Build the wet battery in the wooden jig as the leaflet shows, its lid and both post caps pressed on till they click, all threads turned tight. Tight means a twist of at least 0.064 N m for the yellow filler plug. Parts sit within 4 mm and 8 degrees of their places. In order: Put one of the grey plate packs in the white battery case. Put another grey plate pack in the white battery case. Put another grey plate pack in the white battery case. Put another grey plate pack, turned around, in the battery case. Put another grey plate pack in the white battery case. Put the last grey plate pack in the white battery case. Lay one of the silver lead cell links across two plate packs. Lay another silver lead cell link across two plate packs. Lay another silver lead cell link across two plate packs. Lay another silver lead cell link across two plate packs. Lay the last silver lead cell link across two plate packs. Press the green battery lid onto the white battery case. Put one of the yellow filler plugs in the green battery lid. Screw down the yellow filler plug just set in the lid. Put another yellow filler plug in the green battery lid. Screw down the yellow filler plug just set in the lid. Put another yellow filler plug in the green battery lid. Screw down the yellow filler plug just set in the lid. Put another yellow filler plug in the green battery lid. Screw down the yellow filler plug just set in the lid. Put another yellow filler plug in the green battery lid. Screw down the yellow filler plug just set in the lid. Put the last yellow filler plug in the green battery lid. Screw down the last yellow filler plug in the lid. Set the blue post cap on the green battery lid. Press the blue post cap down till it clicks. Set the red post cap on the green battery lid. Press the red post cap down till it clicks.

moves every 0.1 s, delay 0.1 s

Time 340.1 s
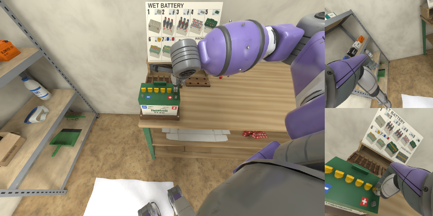C553 R516586342499600500524500597000t515537624i517554626m506544563r490543556e587528317 L381568247500600500546500411096t515512623i521394624m504394625r487393622e403569171 E473553

hold
Rt503511496i501489496m500501499
R499499500500493499500t501506498i500494498
R499497500499482500500t499500500i501500500m500499500
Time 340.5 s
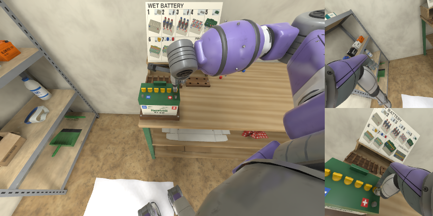C553 R516586342500600500525500597000t515537624i516554626m506545563r490543556e585527318 L381568247500600500546500411096t515512623i521394624m504394625r487393622e403569171 E473553

R500495500499467500500t500499500i501501500m500499501
R500493500500452500500t500498500i500501500
R501493499500446500500t500498500i499502500
R501494500500448501500t500497500i499502500
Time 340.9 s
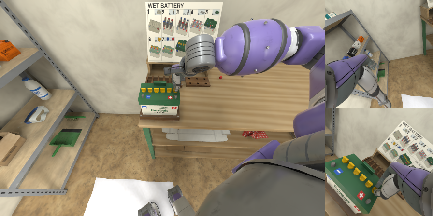C553 R516585342501600499471501596000t515536624i517556626m506544563r490543556e596528311 L381568247500600500546500411096t515512623i521394624m504394625r487393622e403569171 E473553

R500496500500452501500t500496500i499506499m500499503r500498504
R500498501500454501500t500498500i499505499m500499507r500497506
R500500501500455501500r500497507
R500500501499457501500i500501500m500500503r500499506
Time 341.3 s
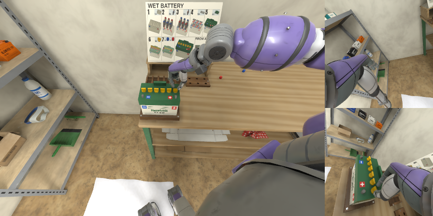C553 R516583342501600500416501554005t515532624i516561625m507543568r490541560e605528301 L381568247500600500546500411096t515512623i521394624m504394625r487393622e403569171 E473553

R500500500500455500500m500500502e490496512
R500500500500455500500m500500502r500500503
R500499500500453500500
R499500500499445500500m500500502
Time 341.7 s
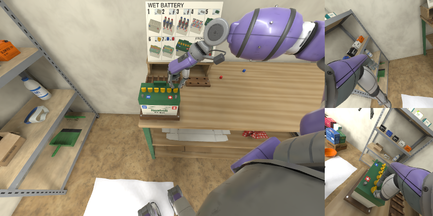C553 R517583342501600500400501491005t515532624i516562625m507543571r490540565e602527305 L381568247500600500546500411096t515512623i521394624m504394625r487393622e403569171 E473553

R499501500499441500500m500500502
R499502500500439500500m500500502e455499531
R500503499500439500500
R500505499500440500500e452499524
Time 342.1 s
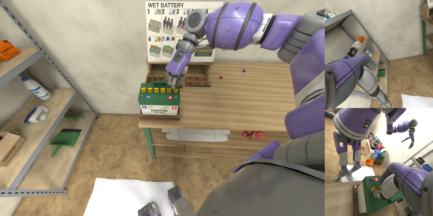C553 R516583342500600501441500419005t515532624i516562625m507543573r490540566e586527317 L381568247500600500546500411096t515512623i521394624m504394625r487393622e403569171 E473553

R500506499500450499500e460500517
R500504500500473499500e477500509
R501502500500492499500
hold
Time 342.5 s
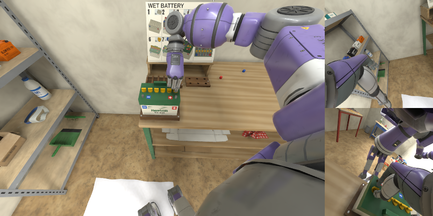C553 R516585342499600500494500400005t515532624i516562625m507543574r490540566e572527325 L381568247500600500546500411096t515512623i521394624m504394625r487393622e403569171 E473553

hold
R500502500500502499500t500505500i500495500
R499504500500504500500
R500504500500512500500t500505500i500495500
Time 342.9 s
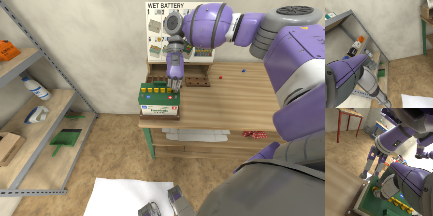C553 R516586342500600500493500400002t515534624i516560626m507543574r490540566e571527325 L381568247500600500546500411096t515512623i521394624m504394625r487393622e403569171 E473553

R500501500501522500500t501505500i501495500
R501500500501538500500i501495500
R501501500500552500500t501502499i501497499e541499480
R501501500500559500500t501507497i501492497m500500499r500500498
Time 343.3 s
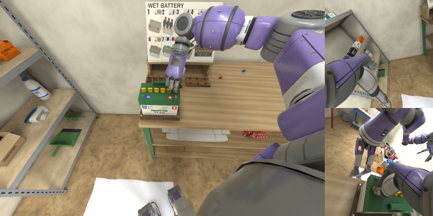C553 R516586342501600501452501412000t514538625i516556626m507543574r490540566e578528322 L381568247500600500546500411096t515512623i521394624m504394625r487393622e403569171 E473553

R501501500500558500500t502512495i502488494m500500497r500500497
R501501500500557501500t503513496i502487495
R501501500500555501500i502486495m500500497r500500497
R501500500501549501500m500500497r500500497
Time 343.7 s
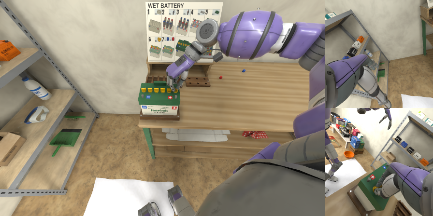C553 R516587342501600500402501478000t514539624i516556626m507543571r490540563e596528310 L381568247500600500546500411096t515512623i521394624m504394625r487393622e403569171 E473553

R500500500501543500500m500500497
R500501500500542500500m500500497r500501497
R500501500500541500500
R501501499500541500500m500500497r500501497
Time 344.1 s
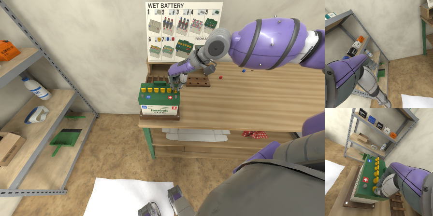C553 R516587342501600500409501541000t515539624i516556626m507543568r490541560e604529302 L381568247500600500546500411096t515512623i521394624m504394625r487393622e403569171 E473553

R500501500500542500500e497497505
R500501500500545500500m500500497r500501498
R500501500500549500500
R500501500500554500500
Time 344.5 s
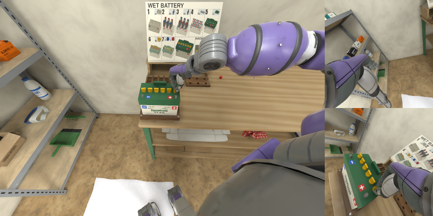C553 R516586342500600500452500588000t515539624i516556626m507543565r490542557e603528304 L381568247500600500546500411096t515512623i521394624m504394625r487393622e403569171 E473553

R500501500500557499500m500501499r500501499
R499501500500551499500
R499500500500542499500
R500500500500535499500e465499519
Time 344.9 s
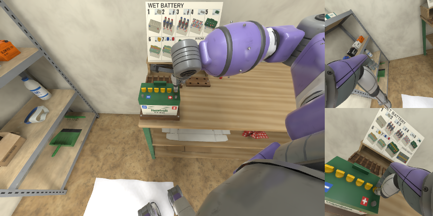C553 R516586342499600500525500597000t513538624i516555626m507544563r490543556e588528317 L381568247500600500546500411096t515512623i521394624m504394625r487393622e403569171 E473553

R500501500500534498500
R500501500499533498500e469490513
R500500499499533499500t507513495i502488495m500501499e471482510
R501500499500526500500e478483507
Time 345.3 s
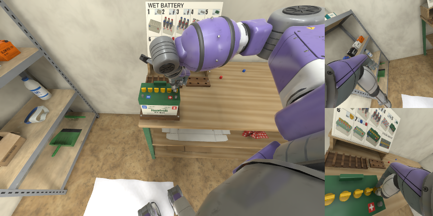C553 R516587342500600500568500573000t510538624i516555626m507544563r490543556e574527324 L381568247500600500546501411096t515512623i521394624m504394625r487393622e403569171 E473553

R501500499500518500500e485489504
R500500499500513500500t510514496i502489496e490492502
R500500500500496500500e503502499 L500500500
hold
